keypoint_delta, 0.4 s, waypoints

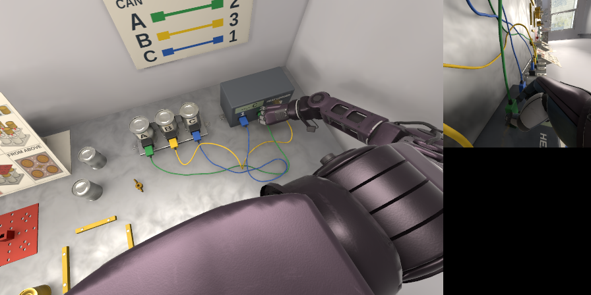R 152 620 417, -29 75 59, -91 -2 -42, 10, tips 15 23 104, 13 54 105, 6 38 53, -8 36 47, -19 35 42. Base. Head -26 65. Camera 676, 0 90 43, 100 0 0

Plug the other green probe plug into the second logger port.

R500501512483498493502499500t503537481i507463478m500500500r500500500l500500500 B500500500
